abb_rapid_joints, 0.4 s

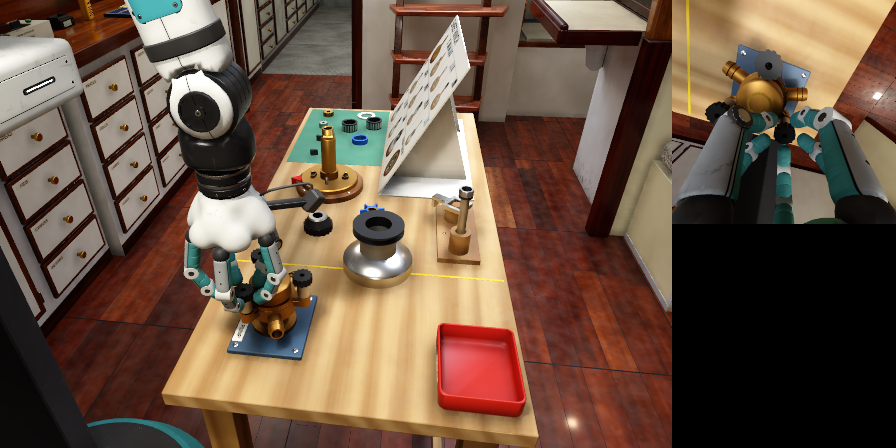R joints -8 36 128 0 16 127, 445 57 103, 0 0 -100, -49 -87 0, 35, tips 0 -25 147, 24 -7 147, 15 20 146, -15 21 146, -24 -8 146. Torso joints 864. Base. Camera 685 -391 529, -20 80 -56, 97 23 -2
MoveAbsJ [-8.2,36.2,128.1,0.5,15.7,127.3], vmax, fine, tool0;
g_MoveTo 35.0;
Set_thumb [0.0,-25.4,146.7];
Set_index [24.0,-7.5,146.6];
Set_middle [15.0,20.2,146.4];
Set_ring [-15.4,20.8,146.1];
Set_little [-24.2,-8.0,146.2];
Set_torso [864.3];
Set_base [0.0,0.0,0.0];

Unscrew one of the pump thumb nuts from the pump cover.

MoveAbsJ [-8.2,36.1,128.0,0.3,15.9,144.1], vmax, fine, tool0;
g_MoveTo 35.3;
Set_thumb [0.0,-25.3,146.7];
Set_index [24.7,-7.7,146.0];
Set_middle [14.4,20.7,146.0];
Set_ring [-15.5,20.9,146.0];
Set_little [-24.7,-8.3,146.1];
Set_base [-0.2,0.0,0.0];
